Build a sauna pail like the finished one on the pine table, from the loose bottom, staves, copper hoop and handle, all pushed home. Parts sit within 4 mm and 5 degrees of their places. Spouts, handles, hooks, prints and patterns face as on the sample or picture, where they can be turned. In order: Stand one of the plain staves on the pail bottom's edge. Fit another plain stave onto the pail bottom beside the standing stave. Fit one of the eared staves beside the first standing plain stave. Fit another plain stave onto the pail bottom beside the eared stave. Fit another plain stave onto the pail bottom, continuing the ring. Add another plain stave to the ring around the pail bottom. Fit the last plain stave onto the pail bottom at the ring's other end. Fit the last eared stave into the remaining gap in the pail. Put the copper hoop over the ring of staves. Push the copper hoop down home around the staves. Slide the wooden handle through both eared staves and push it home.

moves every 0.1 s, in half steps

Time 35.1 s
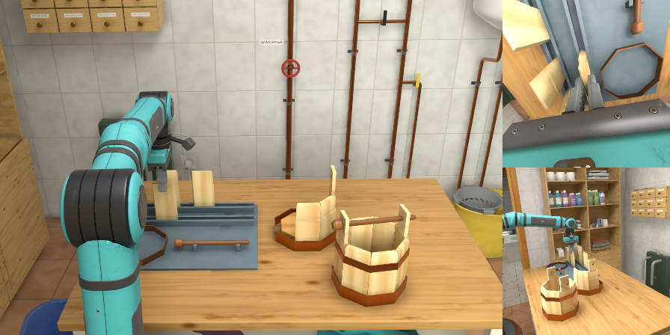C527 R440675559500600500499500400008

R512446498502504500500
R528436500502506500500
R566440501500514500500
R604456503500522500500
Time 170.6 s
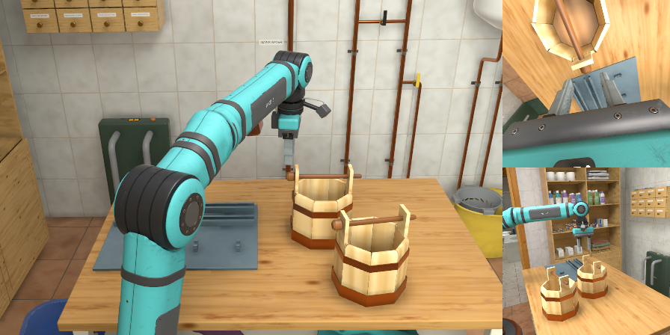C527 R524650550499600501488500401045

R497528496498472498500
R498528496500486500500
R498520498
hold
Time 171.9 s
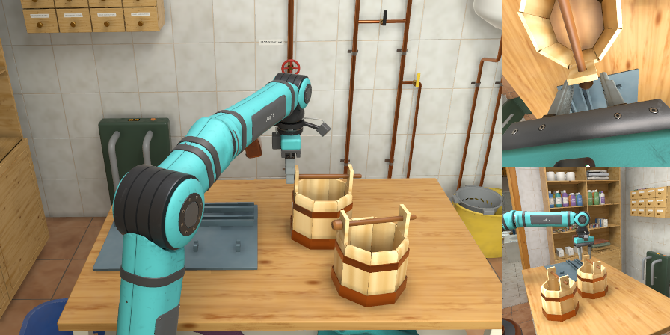C527 R524663550500600499498499400045

R498504498
hold
R498498498500500500460
R498498498500500500460
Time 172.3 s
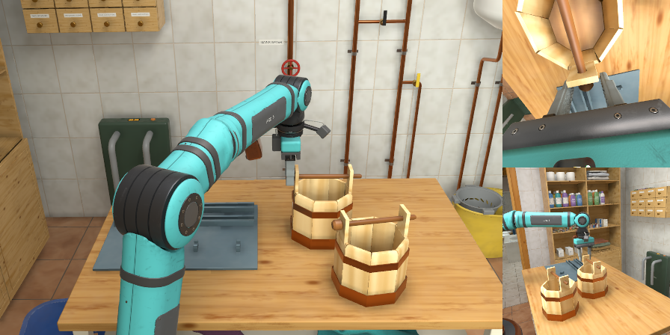C527 R524664550500600499498499400037

R498496498500500500463
hold
R496496498
R488496498
R478496499
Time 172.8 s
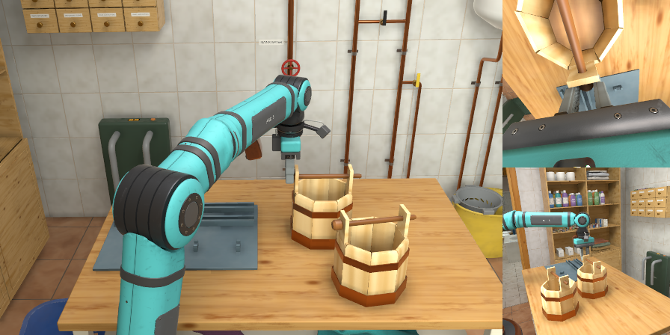C527 R524664550500600499498499400022

R472498499
R474498499
R480498498
hold
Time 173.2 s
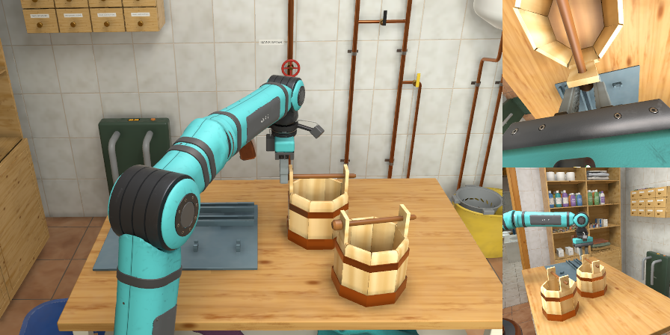C527 R520664550500600499497499400022

R498498498
R502498498
R506498498
R508498500
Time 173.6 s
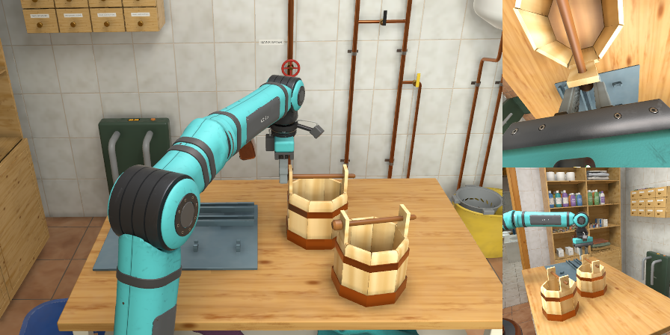C527 R520664550500600499498499400022

hold
hold
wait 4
R500498498
hold
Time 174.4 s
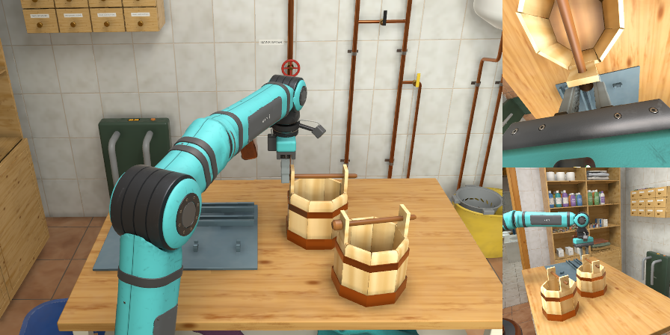C527 R521664550500600499497499400022

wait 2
R496498498
R494498498
hold
R494498498500500500523
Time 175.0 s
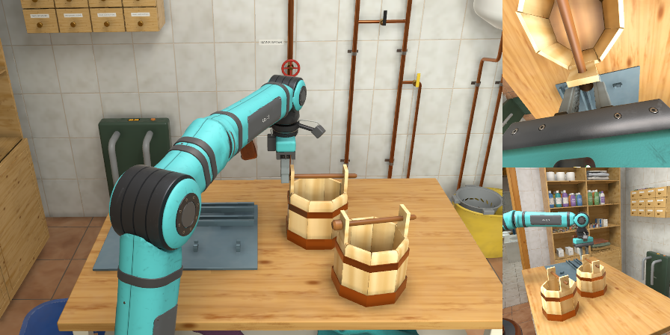C527 R521664550500600499497499400022

hold
hold
hold
R498494498
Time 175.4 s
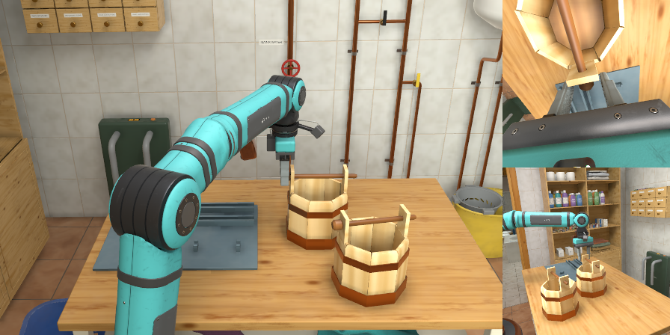C527 R521664550500600499497499400045

R498482498
R498466498502500500515
R498444496
R496424492
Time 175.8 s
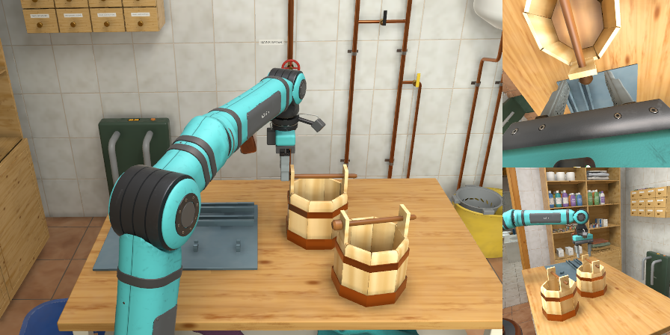C527 R521660550500600500498500400060

R485412472
R475412449
R466422429
R464434423
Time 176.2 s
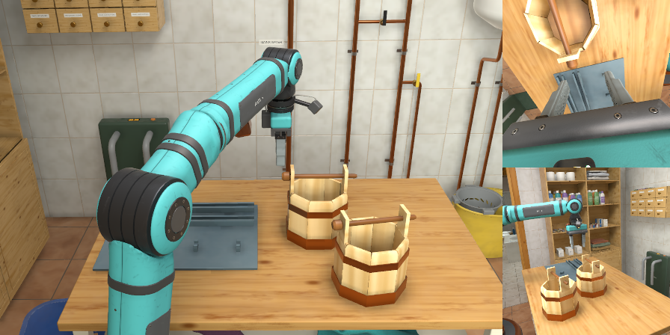C527 R518645543500600500498500400060

R468456437
R477472457
R487484476
hold
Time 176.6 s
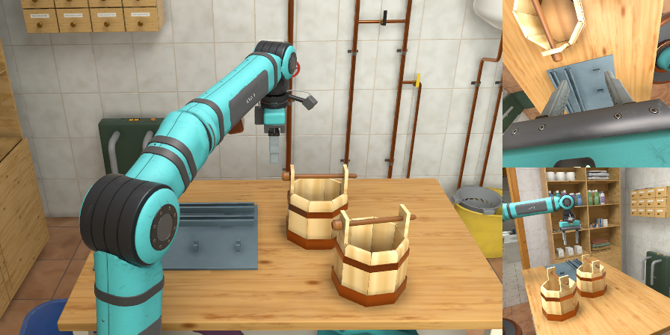C527 R513639535500600500498500400060

hold
hold
hold
hold
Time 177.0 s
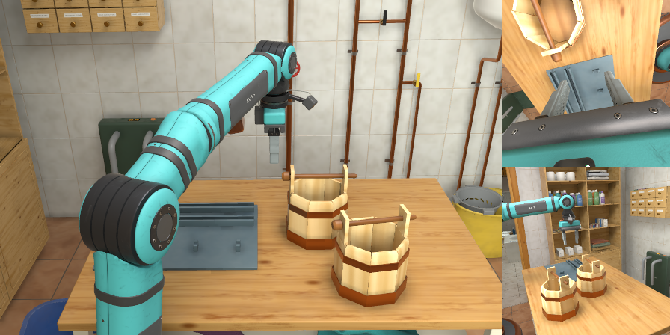C527 R513639534500600500497500400060

hold
hold
hold
hold
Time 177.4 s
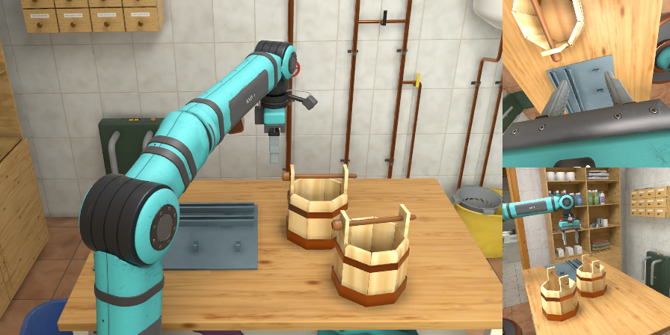C527 R513639534500600500497500400060

done
